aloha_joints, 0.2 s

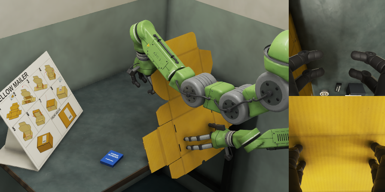R joints -46 -36 43 75 -49 -55 1, 488 -11 804, 91 0 -41, 0 100 0, 126, tips 19 -74 147, 18 73 146, -18 74 147, -18 -74 146. L joints -4 47 21 47 71 -147 -112, 673 114 991, 4 -18 -98, 100 1 4, 46, tips 18 31 131, 18 -30 131, -18 -30 131, -18 31 130. Torso joints 693. Base. Camera -433 1244 1876, 61 -61 -50, -70 -72 3
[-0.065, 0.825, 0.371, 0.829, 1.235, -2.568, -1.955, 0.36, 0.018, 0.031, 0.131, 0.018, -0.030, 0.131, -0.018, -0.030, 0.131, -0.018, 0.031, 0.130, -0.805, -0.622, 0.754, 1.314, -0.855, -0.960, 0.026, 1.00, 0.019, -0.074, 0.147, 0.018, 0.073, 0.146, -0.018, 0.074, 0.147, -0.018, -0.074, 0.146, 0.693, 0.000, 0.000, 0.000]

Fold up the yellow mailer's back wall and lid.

[-0.042, 0.585, 0.649, 0.821, 1.445, -2.692, -1.823, 0.36, 0.018, 0.031, 0.131, 0.018, -0.031, 0.130, -0.018, -0.031, 0.130, -0.018, 0.030, 0.130, -0.793, -0.576, 0.701, 1.316, -0.861, -0.950, 0.023, 0.99, 0.018, -0.072, 0.147, 0.018, 0.068, 0.148, -0.018, 0.073, 0.147, -0.018, -0.072, 0.147, 0.698, 0.000, 0.000, 0.000]
